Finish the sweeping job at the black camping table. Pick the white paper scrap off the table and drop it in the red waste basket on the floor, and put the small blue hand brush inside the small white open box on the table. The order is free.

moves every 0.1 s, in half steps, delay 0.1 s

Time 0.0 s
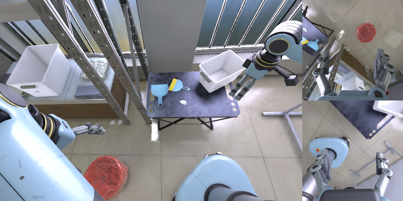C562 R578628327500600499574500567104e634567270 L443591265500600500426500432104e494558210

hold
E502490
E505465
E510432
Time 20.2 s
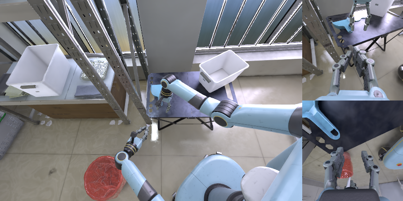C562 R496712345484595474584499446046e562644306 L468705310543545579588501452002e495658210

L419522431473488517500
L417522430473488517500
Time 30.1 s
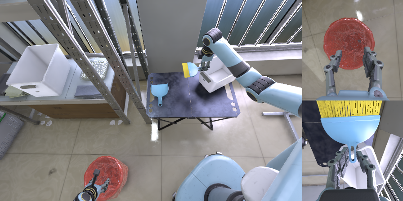C562 R564676396504600506495494600020e603639329 L405719244493594534595517472055e471651177

R598496525500470497500
R600498523500472497500
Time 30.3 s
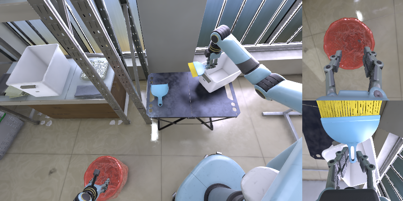C562 R574675399505600506484495598020e612637331 L405719244493594534595517472055e471651177

R598498525501472496500
R594498524501472496500
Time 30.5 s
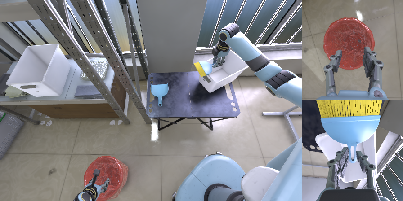C562 R584676401506600507474495596020e621634331 L405719244493594534595517472056e471651177

R582498520500476497500
R567498517500482497500
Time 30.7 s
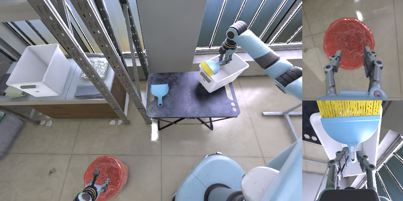C562 R594676404506600507464495593020e629630332 L405719244493594534595517472055e471651177

R546496511500488497500
R531498508501492498500
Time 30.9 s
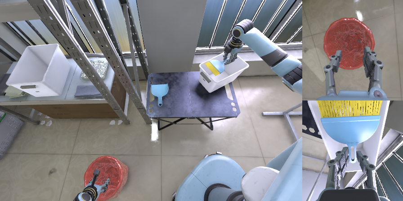C562 R600675406507599508459496591020e635627332 L405719244493594534595517472055e471651177

R515498503501494498500
hold
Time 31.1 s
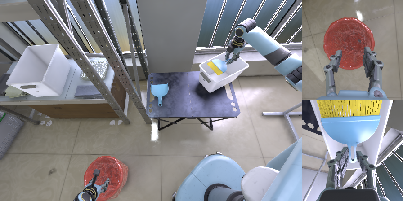C562 R603675406507599508456496590020e637625332 L405719244493594534595517472055e472651177

R500500500500500500500
hold
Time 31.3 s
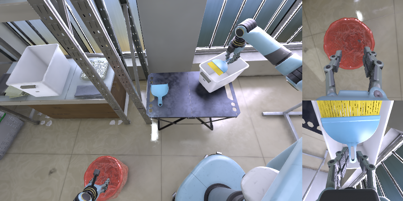C562 R603675406507599508455496589020e638625332 L405719244493594534595517472055e472651177

R500502500
R498516506
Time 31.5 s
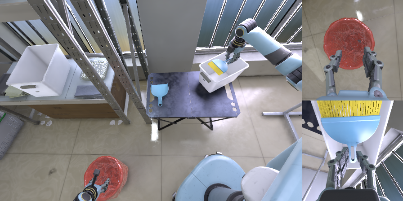C562 R603675406507599508456496590020e638625332 L405719244493594534595517472055e472651177

R497536515
R497556515
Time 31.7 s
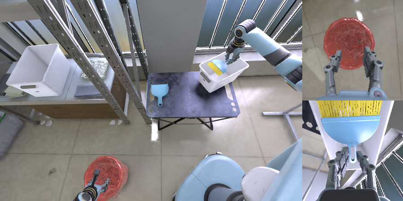C562 R603678407507599508456496590020e637626332 L405719244493594534595517472056e472651177

R499570509502500501500
R500584503
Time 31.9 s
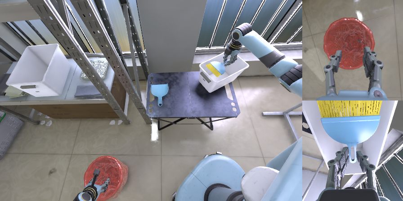C562 R603684409507599507456496590020e633628332 L405719244493594534595517472055e472651177

R502590501
R502594501
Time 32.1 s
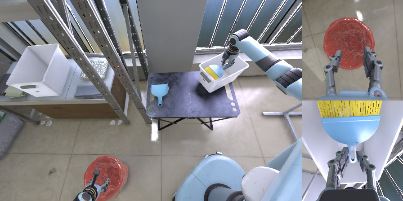C562 R603694409506600508456496590020e630631331 L405719244493594534595517472056e472651177

R502592501
R500584500
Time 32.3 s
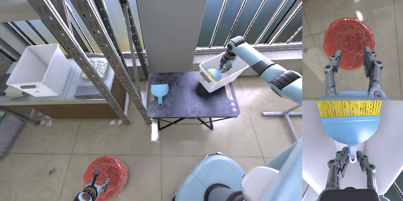C562 R603704409506600507456496590020e626634330 L405719244493594534595517472055e472651177

R500574500
R502558501
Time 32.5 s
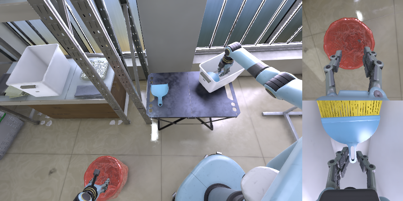C562 R603712409506600508455496589020e622635330 L405719244493594534595517472055e472651177

R502546501
R500530500
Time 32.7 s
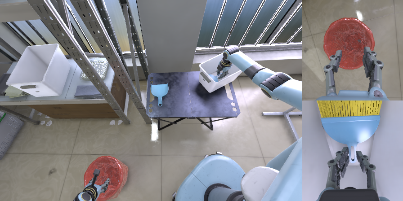C562 R603718409506599508455496589020e618636330 L405719244493594534595517472055e472651177

R500518500
hold
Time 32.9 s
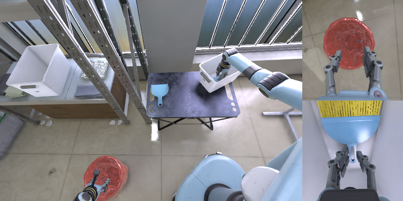C562 R603721409506599508455496589020e615636331 L405719244493594534595517472055e472651177

hold
hold
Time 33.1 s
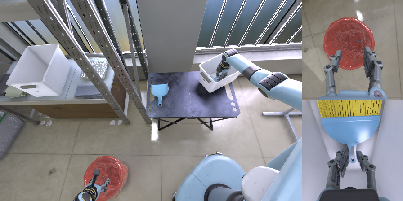C562 R603722409507599508455496589020e615636331 L405719244493594534595517472055e472651177

hold
R500500500500500500526
R499498502
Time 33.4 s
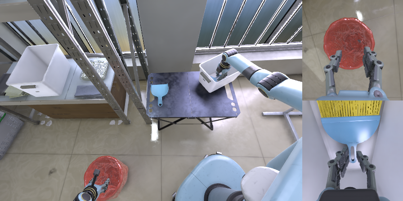C562 R603722409507599508455496589020e615636331 L405719244493594534595517472055e472651177

R499486502
R500474500
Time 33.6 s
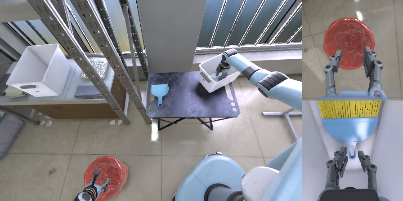C562 R603721409507599508455496589035e614636331 L405719244493594534595517472055e472651177

R501456498
R500442497
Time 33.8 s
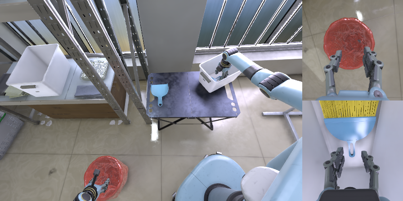C562 R603718409507599508455496589046e616636331 L405719244493594534595517472056e472651177

R498422499
R498412499
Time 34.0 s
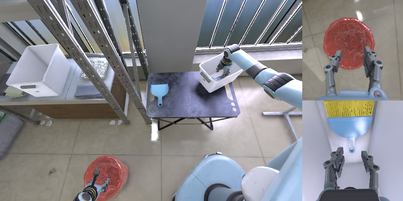C562 R603711409507599509455495589046e620636330 L405719244493594534595517472055e472651177

R500404500
R501404498
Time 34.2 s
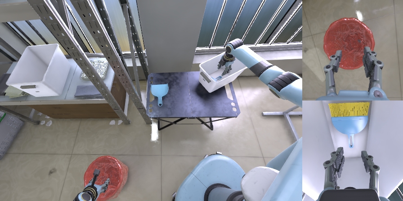C562 R603702409507599509456495589046e625635329 L405719244493594534595517472055e472651177

R501402498
R501402498
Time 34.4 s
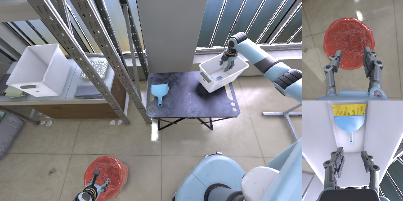C562 R603692409507599509456495589046e629632330 L405719244493594534595517472055e472651177

R501402498
R500404500
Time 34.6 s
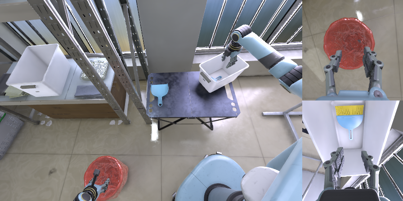C562 R603682409507599509456495590046e633629331 L405719244493594534595517472055e472651177

R501414498
R500424500
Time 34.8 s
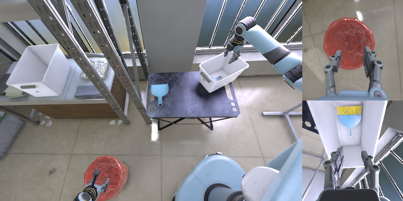C562 R603672409507599509456495590046e635625333 L405719244493594534595517472055e472651177

R500440500498500499500
R502456501
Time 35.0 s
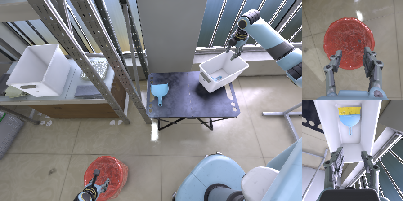C562 R603664409507599509456495590046e637622335 L405719244493594534595517472055e472651177

R501478498
hold
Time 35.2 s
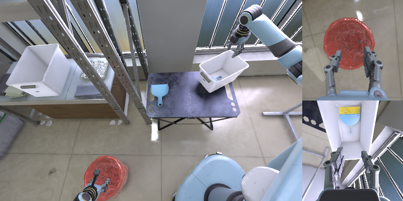C562 R603661409507599509456495590046e637620336 L405719244493594534595517472055e472651177

hold
hold
